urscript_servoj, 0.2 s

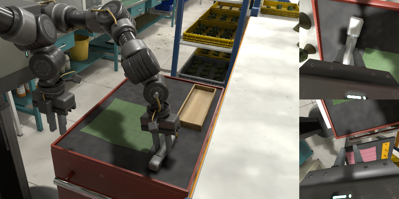R joints 127 11 -119 124 -53 18 108, 411 -95 105, 1 0 -100, 100 5 1, 24. L joints 103 -7 -128 52 -59 24 65, 689 56 29, 19 0 -98, -98 0 -19, 27. Torso joints 772. Base. Camera 905 -576 596, -34 79 -51, 90 42 5
servoj([2.2094, 0.1844, -2.0712, 2.1726, -0.9298, 0.3188, 1.8838]) # right
rq_move(199) # right
servoj([1.7996, -0.1181, -2.2331, 0.9158, -1.0330, 0.4136, 1.1363]) # left
rq_move(193) # left
set_torso([0.772])
set_base([0.000, 0.000, 0.0000])

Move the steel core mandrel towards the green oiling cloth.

servoj([2.2123, 0.1820, -2.0673, 2.1799, -0.9298, 0.3164, 1.8937]) # right
servoj([1.8830, -0.0389, -2.1576, 1.0930, -1.0794, 0.3587, 1.1929]) # left
rq_move(255) # left
